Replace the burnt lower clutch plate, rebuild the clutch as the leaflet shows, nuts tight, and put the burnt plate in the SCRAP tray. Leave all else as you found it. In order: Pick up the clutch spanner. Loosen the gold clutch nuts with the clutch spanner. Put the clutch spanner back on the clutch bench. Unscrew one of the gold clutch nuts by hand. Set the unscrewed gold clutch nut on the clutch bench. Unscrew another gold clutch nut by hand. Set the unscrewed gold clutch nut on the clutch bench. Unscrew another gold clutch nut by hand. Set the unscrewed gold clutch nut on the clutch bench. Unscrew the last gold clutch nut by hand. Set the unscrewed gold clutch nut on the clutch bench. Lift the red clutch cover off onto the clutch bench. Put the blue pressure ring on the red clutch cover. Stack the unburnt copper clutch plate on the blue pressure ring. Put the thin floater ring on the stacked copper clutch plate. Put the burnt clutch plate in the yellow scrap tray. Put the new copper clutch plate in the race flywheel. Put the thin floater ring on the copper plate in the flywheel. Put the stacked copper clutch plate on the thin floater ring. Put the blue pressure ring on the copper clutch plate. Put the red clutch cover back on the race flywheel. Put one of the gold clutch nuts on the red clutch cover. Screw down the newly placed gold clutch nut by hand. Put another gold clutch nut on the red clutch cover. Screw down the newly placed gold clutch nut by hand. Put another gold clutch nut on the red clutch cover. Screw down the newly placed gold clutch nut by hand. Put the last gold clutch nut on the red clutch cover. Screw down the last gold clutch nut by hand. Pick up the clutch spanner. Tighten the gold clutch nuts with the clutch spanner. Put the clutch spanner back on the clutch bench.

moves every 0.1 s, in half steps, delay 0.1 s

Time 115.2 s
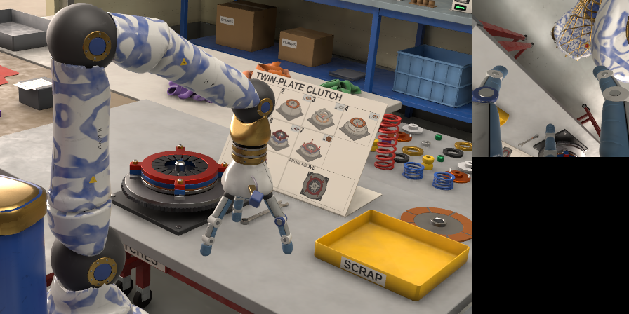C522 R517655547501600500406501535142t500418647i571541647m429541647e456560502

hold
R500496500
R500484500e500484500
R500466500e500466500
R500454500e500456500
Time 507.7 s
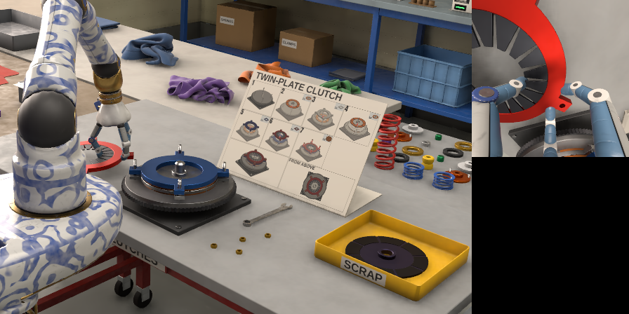C522 R432691724513599502598487511051t500453646i522513644m476514644e412580659

hold
Ri482475486m517479488
hold
R500486497
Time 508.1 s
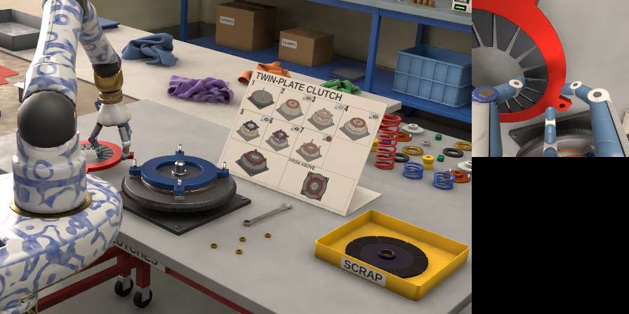C522 R432691725513599502599487511051t500452646i522513644m476514644e413580659

R499470498
R500448500500500506500i483475486m516479489
R500430500
R502420499498500504500
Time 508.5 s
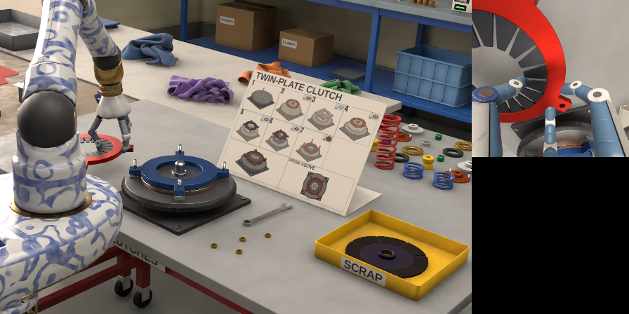C522 R432684725512599502599488511051t500452646i522512644m476513644e413577657

R502416499i484475486m515478489
R516426488
R544446472
R571470456497500505500
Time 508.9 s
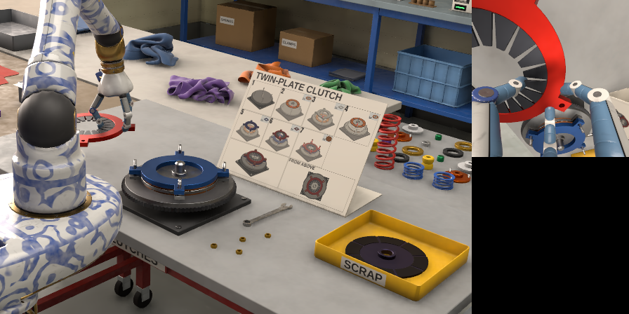C522 R434669723512599502599488511051t500451646i523512644m476513644e414569652

R584486447
R590494445497500505500i484477487m514478489
R592496441
R593496442497500505500
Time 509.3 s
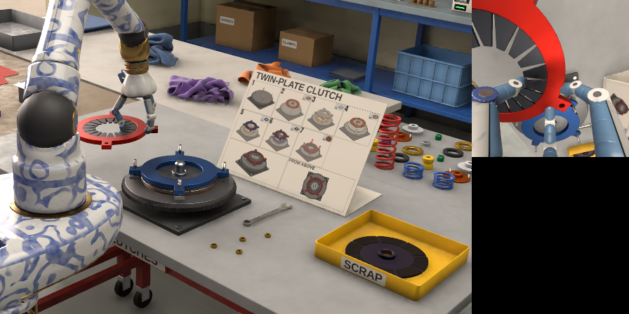C522 R452667712511599501599489511051t500451646i523512644m476513644e422562646

R592496444
R592496444
R593494442497500505500
R592494441
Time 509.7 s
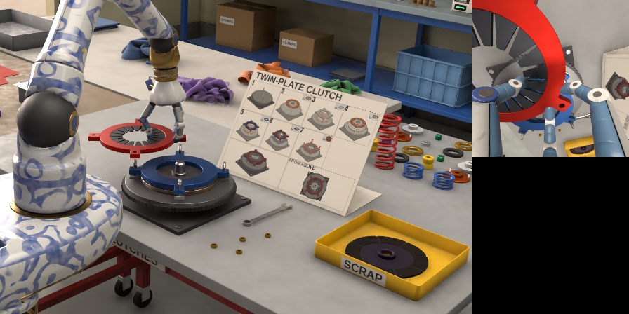C522 R471667700510599500599490512051t500451646i522512644m476512644e431559642

R592496444
R587496445497500503500
R583494449
R565500459498500504500
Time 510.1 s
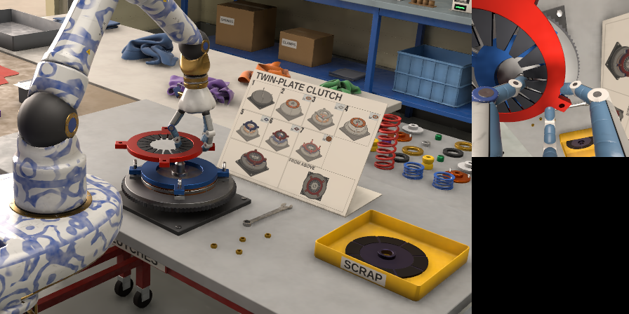C522 R490667688509600498599491512051t500451646i522512644m476513644e441558638

R539510474t500535489i485477488m513478490
R516510488498500504500
R505504496
hold
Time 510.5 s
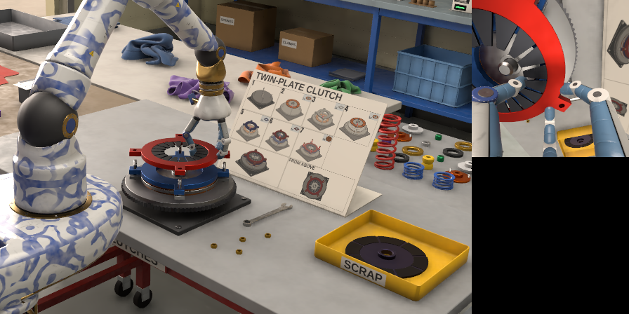C522 R498669683509600498599492512051t500451646i522512644m476512644e447559637

hold
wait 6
R497494500
hold
hold
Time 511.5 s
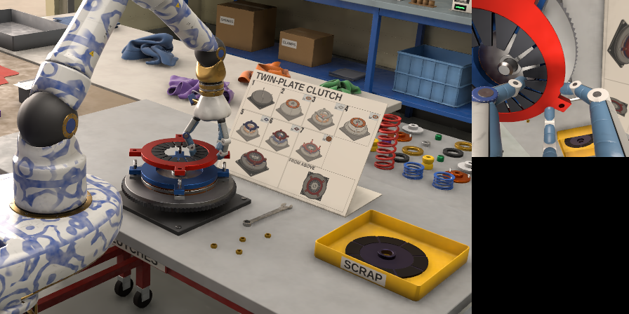C522 R498669683509600498599491512051t500451646i522512644m476512644e447559637

R499496498
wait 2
R500500497
R503504497
R503506497
R502506499501498504500
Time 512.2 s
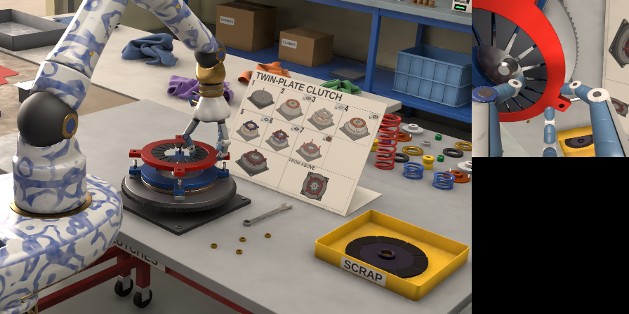C522 R498670683509600497599491512051t500451646i522512644m476512644e447559637

R499506498
R499506498
R499506498
R500506500
